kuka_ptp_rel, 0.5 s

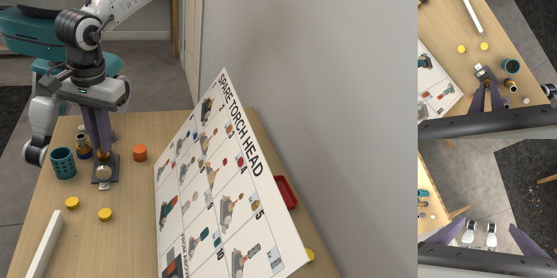R joints 123 14 -95 79 -58 98 -113, 439 -30 279, 0 0 -100, 0 -100 0, 128. L joints -39 115 27 94 109 -74 17, 438 458 79, 0 0 -100, 2 -100 0, 14. Torso joints 312. Base. Camera 880 829 547, -75 -21 -63, -32 95 6

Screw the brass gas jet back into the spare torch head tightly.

L: PTP_REL {A1 -0.01, A2 0.02, A3 -0.01, A4 -0.02, A5 0.02, A6 0.02, A7 -0.40}
L: GRIP(25.9)
